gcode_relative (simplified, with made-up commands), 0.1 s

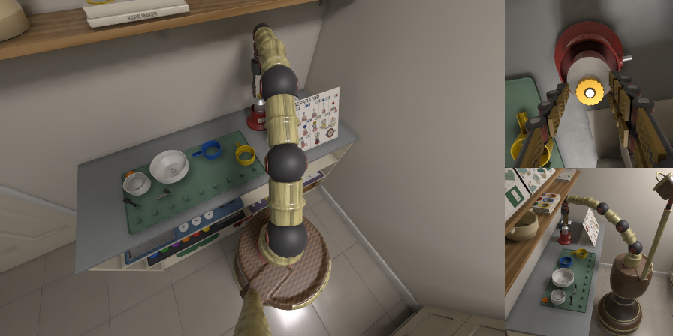R 661 -467 222, 0 0 -100, -37 -93 0, 50. Base. Camera 31 140 817, 40 -35 -85, -66 -75 0

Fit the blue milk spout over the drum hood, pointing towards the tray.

G91 G1 X-0.1 Y0.0 Z4.5
